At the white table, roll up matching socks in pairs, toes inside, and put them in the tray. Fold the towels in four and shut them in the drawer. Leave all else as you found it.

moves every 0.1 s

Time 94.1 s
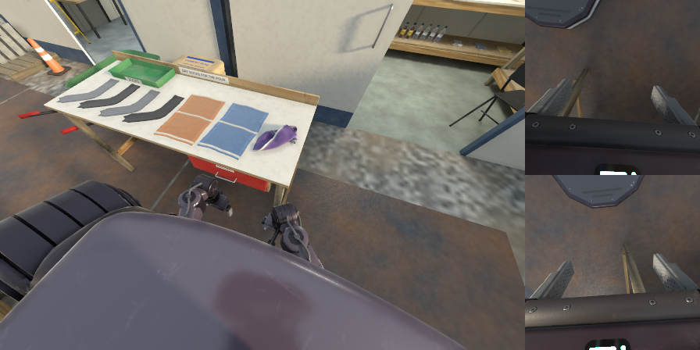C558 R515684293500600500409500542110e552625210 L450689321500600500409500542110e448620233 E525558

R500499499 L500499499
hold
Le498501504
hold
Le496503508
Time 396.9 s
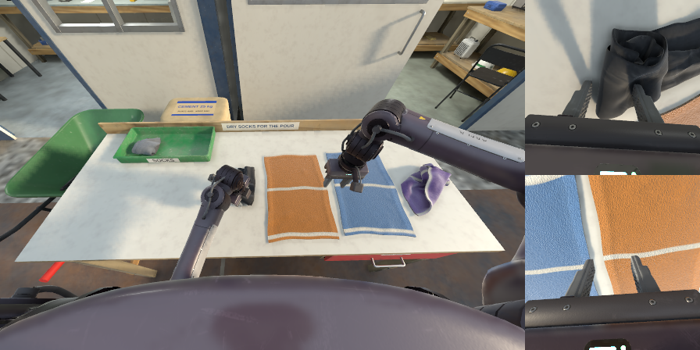C555 R562634332500600509400499505050e615557277 L479664336510597521543476587055e446626240 E500554

L500501500502500499500
L501501501502500499500
hold
hold
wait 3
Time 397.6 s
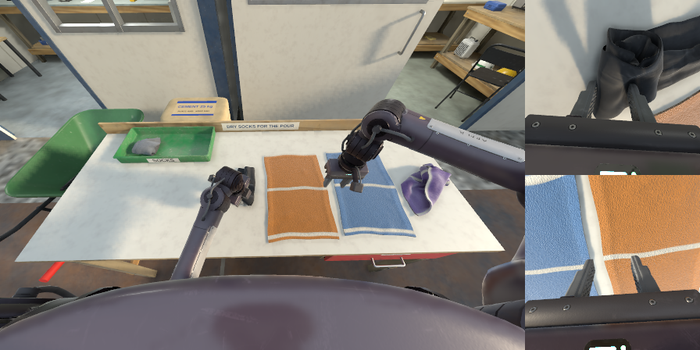C555 R562634332500600509400499505050e615557277 L479664337511596524542474587042e445626239 E500554

L499500500502500498490
L500500500504500497490
L500500500505500497490
L500501501505499497500
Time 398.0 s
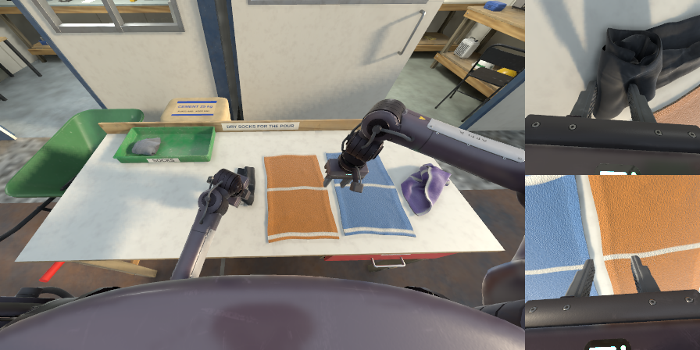C555 R562634332500600509400499505050e615557277 L479664337514595528542469586042e445626236 E500554

L500501501503499498491
hold
hold
hold
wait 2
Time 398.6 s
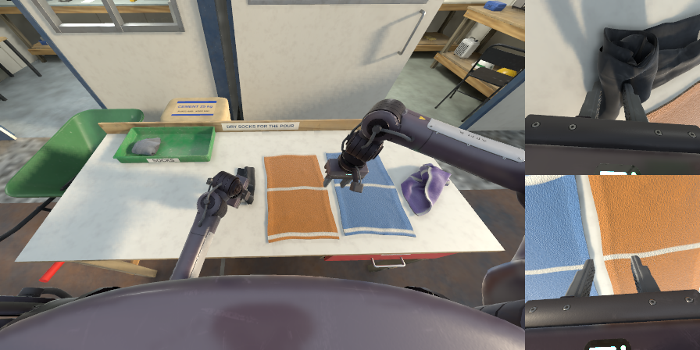C555 R562634332500600509400499505050e615557277 L480664338516594531540465585028e444626235 E500554

L499500499500500500503
L499501499501500500490
L499501500504501498490
L499500500506501497490
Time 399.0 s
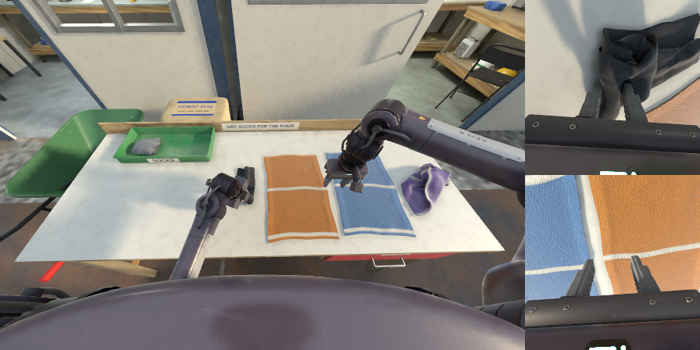C555 R562634332500600509400499505050e615557277 L480664338518592535540461583025e444626233 E500554

L500501500507500497500
L500501500507500497500
hold
hold
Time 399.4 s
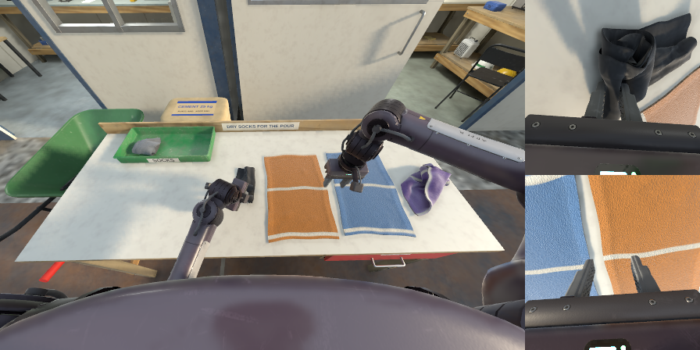C555 R562634332500600509400499504050e615557278 L480664338520588542539453580019e442626229 E500554

L499501500
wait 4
L499501499500500500491
L499501499500500500491
L499501499500500500491
hold
L499501499500500500494
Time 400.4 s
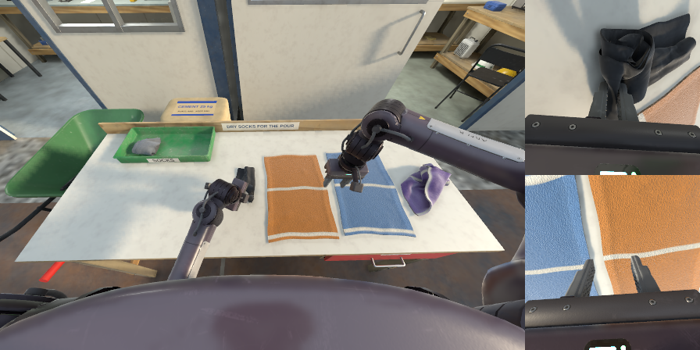C555 R562634332500600509400499505050e615557278 L480664338520588542539453579012e442626229 E500554

L499501499500500500494
L499502499499500500495
L499502499499500500495
L500502499500500500495
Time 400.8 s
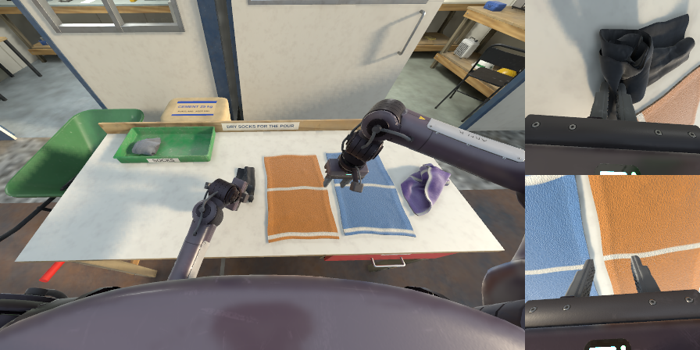C555 R562634332500600509400499505050e615557278 L480664338520588542538453579010e442626229 E500554

hold
L499503499
hold
hold
L499502499499500500500
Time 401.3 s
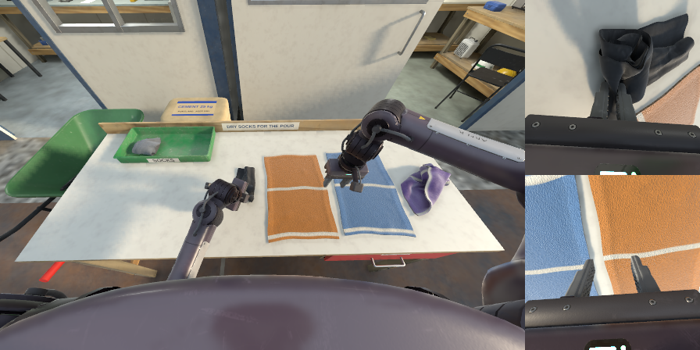C555 R562634332500600509400499505050e615557278 L480664338520588543538452579010e441626229 E500554

hold
L499501499497500501500
L500498500495500502500
L500494501492500503500
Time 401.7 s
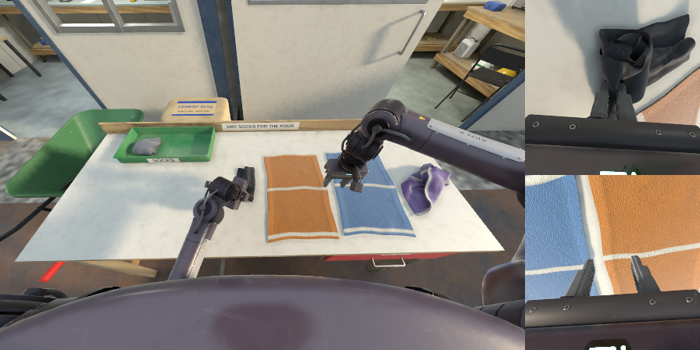C555 R562634332500600509400499505050e615557278 L480663339519590540539456581009e442626231 E500554

L501490502490500504500
L500487504489499505500
L499487505489498505500
L497488506490497505500
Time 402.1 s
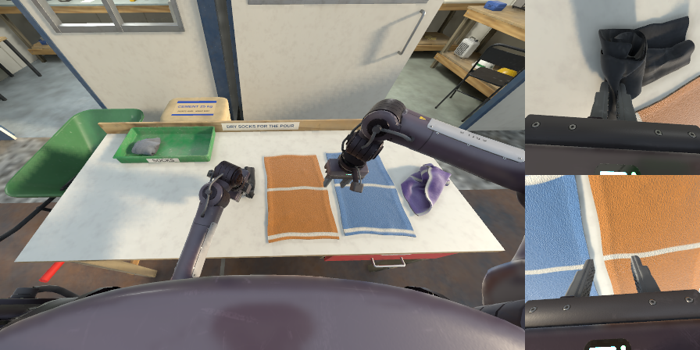C555 R562634332500600509400499505050e615557277 L480658340512596525540472587009e448625242 E500554

L496489508490496504500
L496489509489496504500
L497489509489496504500
L497491510490495504500
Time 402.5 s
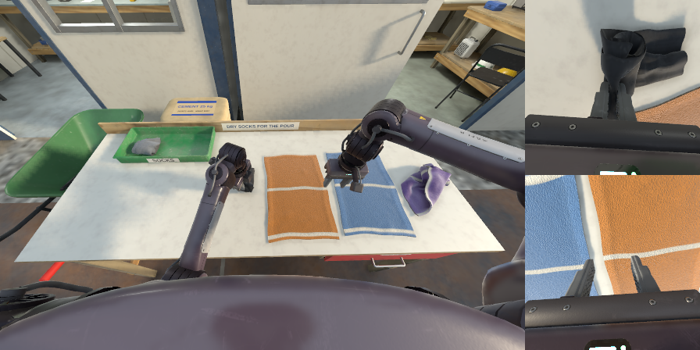C555 R562634332500600509400499505050e615557277 L479654344505599510536489593009e451622255 E500554

L498494510490494504500
L500496510490493504500
L501497511490493503500
L502498512490493502500
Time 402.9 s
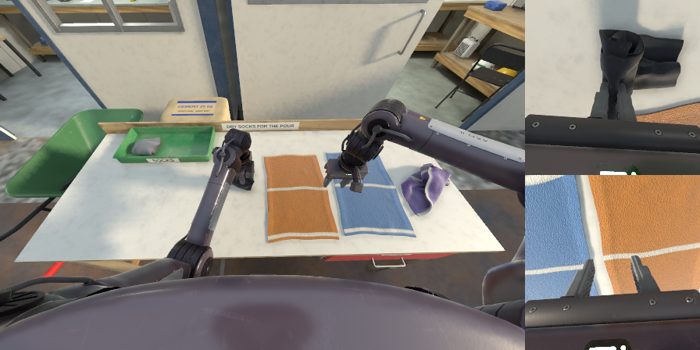C555 R562634332500600509400499505050e615557277 L479652349499600494527506596009e454617267 E500554

L503498512490492502500
L503499512491492503500
L501501512491493502500
L500503512492493501500
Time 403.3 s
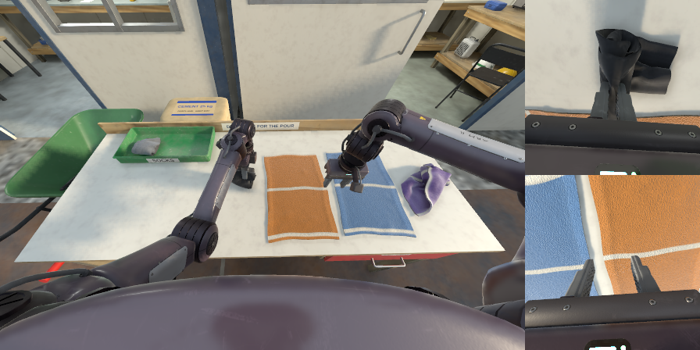C555 R562634332500600509400499505050e615557277 L480652355497598479516521596009e457609279 E500554

L499503512493493501500
L498504511494493501500
L499505511494493501500
L499507510495494500500
